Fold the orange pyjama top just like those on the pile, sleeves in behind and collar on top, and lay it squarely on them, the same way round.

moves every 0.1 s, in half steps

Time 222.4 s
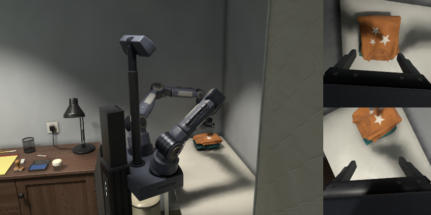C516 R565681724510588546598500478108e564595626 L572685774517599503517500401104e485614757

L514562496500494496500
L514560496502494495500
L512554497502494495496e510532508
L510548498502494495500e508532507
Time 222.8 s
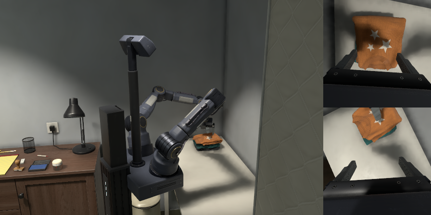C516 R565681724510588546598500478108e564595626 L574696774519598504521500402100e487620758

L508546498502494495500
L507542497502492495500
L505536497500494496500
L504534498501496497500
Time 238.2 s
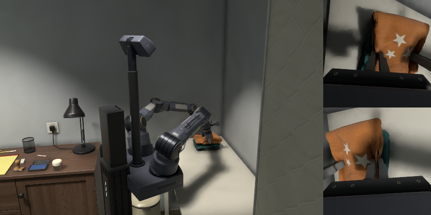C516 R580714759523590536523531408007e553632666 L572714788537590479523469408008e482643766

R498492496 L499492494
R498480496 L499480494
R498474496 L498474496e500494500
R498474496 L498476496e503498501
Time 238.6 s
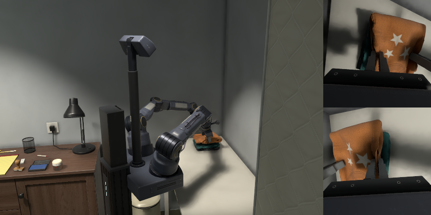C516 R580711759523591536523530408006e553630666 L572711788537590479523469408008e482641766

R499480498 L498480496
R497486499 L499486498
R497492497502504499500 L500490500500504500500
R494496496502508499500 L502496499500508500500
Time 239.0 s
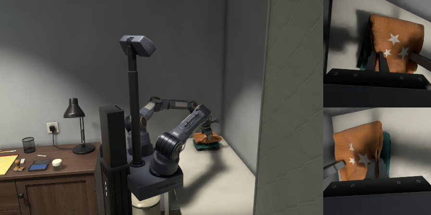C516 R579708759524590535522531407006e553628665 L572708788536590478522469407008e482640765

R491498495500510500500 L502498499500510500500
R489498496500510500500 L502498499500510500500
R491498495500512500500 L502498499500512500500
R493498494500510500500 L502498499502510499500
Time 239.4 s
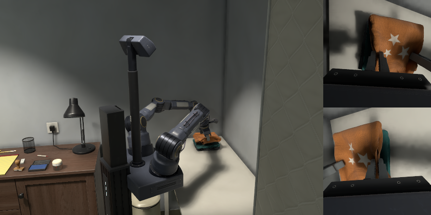C516 R577708759526591533514530406006e551627666 L573709789535590475514469406008e485642765

R496500495500506500500 L501500497502506499500
R497502497 L499502498
R498508496 L499508498
R498512496 L499512498
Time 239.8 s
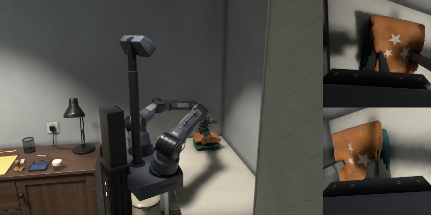C516 R577710759527591533513530406006e550627667 L573710789534590475513469406008e486643764

R500516496 L499514498
R498516496 L499514498
R498510496 L499510498
hold
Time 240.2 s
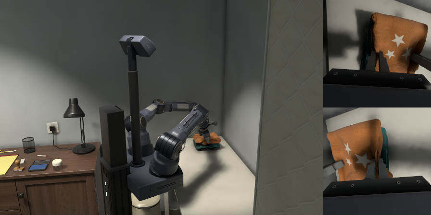C516 R577713758527591533513530406006e550629667 L573713789535590475513469406008e486645764

L498498496
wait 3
R499498494497500499504 L498500501503500501503
R500500491493500499515 L497500503507500501514
R501500488491500500500 L498498505510500502500
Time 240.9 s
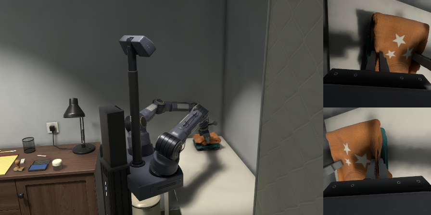C516 R577713758527591531513528405006e549629668 L573713789534591477513471405012e486644764

R501500488491500500525 L496498506510500502520
R501498488491500500500 L498500505510500502500
R499500487490500498504 L499500507512500501504
R501498482490500498500 L499498512513500500500
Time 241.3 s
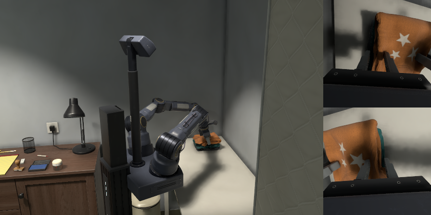C516 R577713756527593525513522403035e548630669 L572713791533593483513477404036e485642764

R502498479488500497504 L496496515513500500504
R504496480486502498500 L496496515514500502500
R501496484486500498500 L496494511512500503500
R499486489490500498500 L500486504510500502500
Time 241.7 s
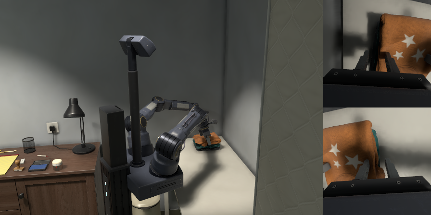C516 R578713753529595515513512402039e546632670 L572713795532595493513488402040e485639764

R498476492 L498476501507500501500
R498462496497500499500 L499464498504500500500
R500454496496500500500 L498456496
R499450498 L498450496503500501500e497482497
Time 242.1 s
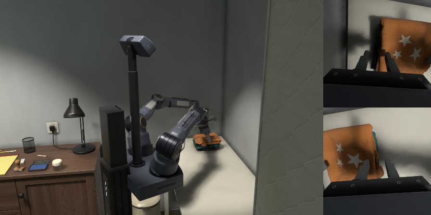C516 R578706752529595512513508401039e545629671 L572706795531595496513491401040e484634764

R499454498497498499508 L498452496504500500508
R498462496498488496500 L498454496503500503500
R497468495500478496516 L497458495502500504516
R498470490502472495500 L498458490501500506500
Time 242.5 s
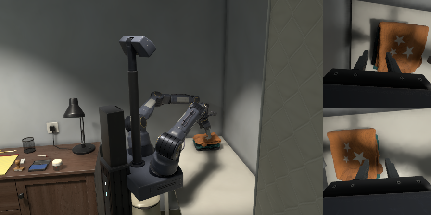C516 R578698752530594513521507403040e545624669 L572697795530595498513494401051e484630763

R496472486502472495523 L494462487501502506512
R492472484502472495500 L494462487503502505500
R491470480502472495507 L492462484503500505508
R489472476502472495500 L493460479501500506500
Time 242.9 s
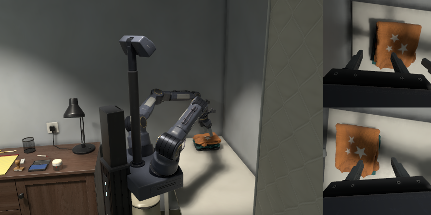C516 R577693750531593520539507408070e548614663 L571691793526596499513495401070e484624761

R490474474502470495508e524462460 L492460477501500506508
R487476471502470495500e524464460 L492462477
R487476466502472495508e519464460 L491464476502500504507
R483476464501472493500e516462458 L490462474503502505500
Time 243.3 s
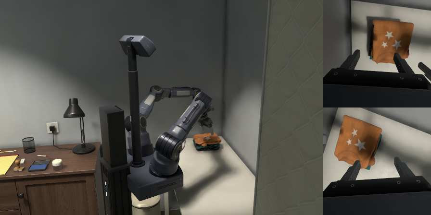C516 R574687744529591528560505420086e552605654 L569682789523597500513496401086e483618760

R483478459502472495508 L490460469501502506508
R483482457502472495500 L489462467501500506500
R484484455502472495508 L487464466501500506508
R480484452500472496500 L486464465503500505500e494480492
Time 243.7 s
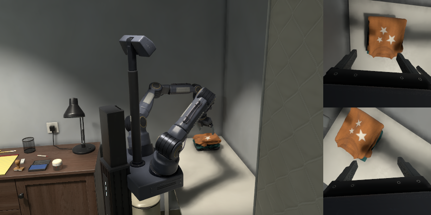C516 R570684736527590535575503434102e555597644 L567674782518598500513498401102e482612757

R479486450500472496507 L488462464503500505508
R478488446501470493500 L487462462501500506500
R478490448502472495500 L487464462501502506500
R485494467501484497500 L491480476
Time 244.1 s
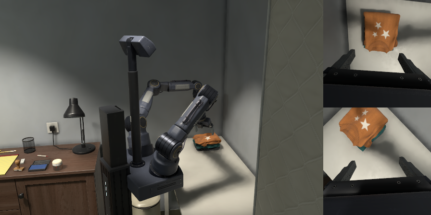C516 R566681725523588541587500451109e557591633 L564667775514599502512500401110e480607755

R494498487 L498492490
R499500498
hold
R499498498500500500500 L498498496
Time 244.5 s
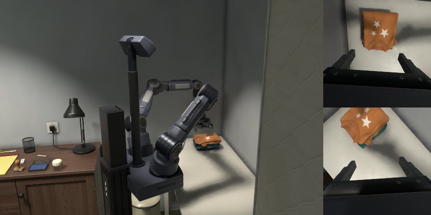C516 R565681724522588541588500453109e557591632 L564666774513599501512500401110e480606755

R498498496
hold
hold
hold
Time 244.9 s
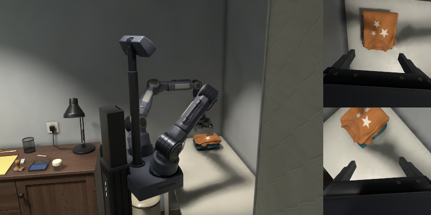C516 R565681724522588541588500453109e557590631 L564666774513599501512500401110e480606755

hold
hold
hold
hold
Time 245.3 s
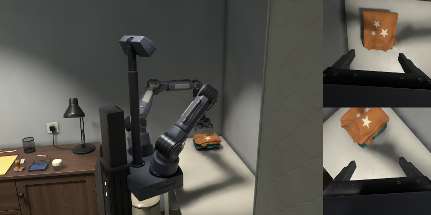C516 R565681724522588541588500453109e557590631 L564666774513599501512500401110e480606755

done
